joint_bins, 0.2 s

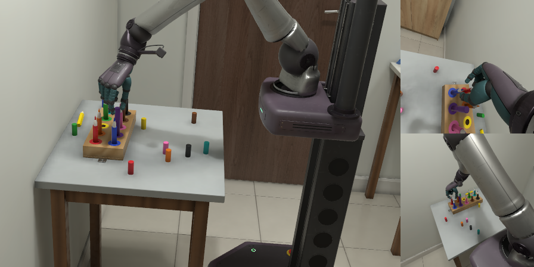R joints -22 44 -34 95 -104 -56 67, 576 82 157, 0 -1 -100, 50 87 -1, 16, tips 15 25 125, 15 68 125, 6 44 74, -10 40 66, -21 39 60. Torso joints 700. Base. Camera 344 1515 790, -1 -90 -44, -100 -3 8

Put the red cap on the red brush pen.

115 131 140 144 150 149 114 43 128 128 128 128 128 128 128 128 128 128 128 128 128 128 128 128 128 128 128
